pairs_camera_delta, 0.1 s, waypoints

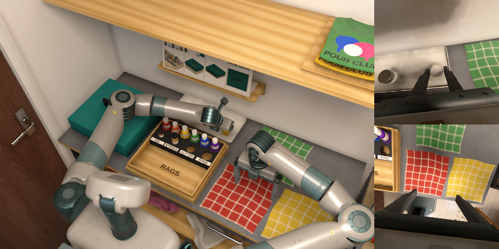R 244 228 1366, 7 64 77, 86 35 -37, 128. L 176 3 1730, 34 13 93, 86 35 -37, 47. Base. Camera 1404, -7 -64 -77

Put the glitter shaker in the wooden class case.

R: position x=-1 y=+0 z=+0 rotation rx=+0.0 ry=+0.1 rz=+0.0 | L: position x=+0 y=+0 z=+0 rotation rx=+0.1 ry=+0.3 rz=+0.0 grip=-3 | base forward=+0 left=+1 turn_left=+0.0
